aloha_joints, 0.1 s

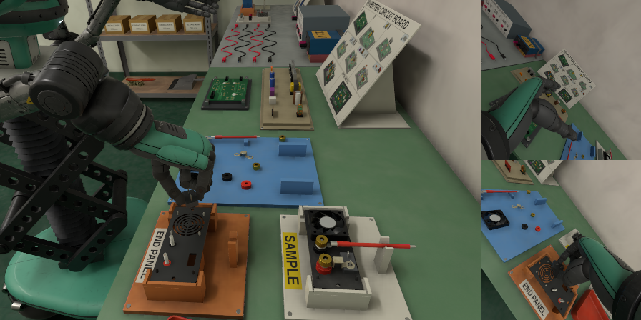R joints -25 36 54 111 68 -76 -29, 324 -545 90, 0 0 -100, 100 8 0, 4, tips 15 33 124, 15 60 125, 7 45 63, -11 43 56, -22 41 51. L joints 4 15 -23 144 6 -58 97, 447 10 268, 41 -89 -21, -88 -45 13, 96, tips 15 12 123, 21 -106 124, 4 -106 125, -13 -107 122, -28 -104 102. Torso joints 235. Camera 301 -926 399, 21 80 -56, 96 -27 -3
[0.065, 0.257, -0.406, 2.506, 0.103, -1.010, 1.685, 1.00, 0.015, 0.012, 0.123, 0.021, -0.106, 0.124, 0.004, -0.106, 0.125, -0.013, -0.107, 0.122, -0.028, -0.104, 0.102, -0.433, 0.629, 0.947, 1.930, 1.193, -1.329, -0.508, 0.04, 0.015, 0.033, 0.124, 0.015, 0.060, 0.125, 0.007, 0.045, 0.063, -0.011, 0.043, 0.056, -0.022, 0.041, 0.051, 0.235]

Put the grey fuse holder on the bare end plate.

[0.065, 0.257, -0.406, 2.506, 0.102, -1.010, 1.685, 1.00, 0.015, 0.012, 0.123, 0.021, -0.106, 0.124, 0.004, -0.106, 0.125, -0.013, -0.107, 0.122, -0.028, -0.104, 0.102, -0.426, 0.605, 0.974, 1.918, 1.067, -1.290, -0.338, 0.00, 0.017, 0.054, 0.117, 0.019, 0.041, 0.117, 0.007, 0.045, 0.063, -0.010, 0.043, 0.056, -0.022, 0.041, 0.051, 0.235]
